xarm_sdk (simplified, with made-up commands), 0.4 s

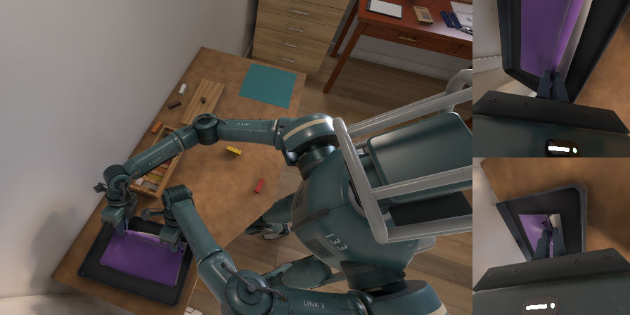R 657 -155 34, 26 47 -84, -41 -73 -54, 8. L 497 -61 38, 24 44 -86, -43 -75 -50, 8. Base. Camera 367 70 808, -16 -45 -88, -97 25 5
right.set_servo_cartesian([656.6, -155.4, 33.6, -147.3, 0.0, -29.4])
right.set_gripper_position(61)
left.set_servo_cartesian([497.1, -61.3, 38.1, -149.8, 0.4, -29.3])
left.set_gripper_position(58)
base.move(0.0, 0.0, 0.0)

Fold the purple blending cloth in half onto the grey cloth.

right.set_servo_cartesian([657.3, -154.1, 34.7, -147.3, 0.0, -29.4])
right.set_gripper_position(201)
left.set_servo_cartesian([497.9, -60.0, 39.1, -149.7, 0.4, -29.3])
left.set_gripper_position(208)
base.move(-0.1, -0.1, 0.0)
